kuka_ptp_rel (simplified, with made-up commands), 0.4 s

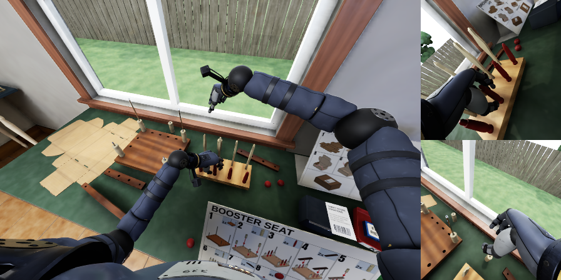R joints 87 16 -84 80 61 -58 71, 645 72 311, -1 38 -92, 99 11 3, 25, tips 15 19 124, 15 74 125, 6 43 74, -10 40 66, -22 39 60. L joints 8 13 -23 109 39 -66 -28, 472 30 76, 13 -19 -97, -56 79 -23, 30, tips 15 -24 125, 24 -69 125, 6 -69 125, -10 -40 66, -21 -39 60. Torso joints 727. Base. Head 7 48. Camera 128 10 677, 66 8 -75, 12 -99 0

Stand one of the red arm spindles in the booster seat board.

R: GRIP(25.4)
L: GRIP(17.5)
L: SET_thumb({thumb_x -0.1, thumb_y -8.0, thumb_z 0.0})
L: SET_index({index_x 0.0, index_y 6.9, index_z 0.0})
L: SET_middle({middle_x 0.0, middle_y 5.8, middle_z 0.0})
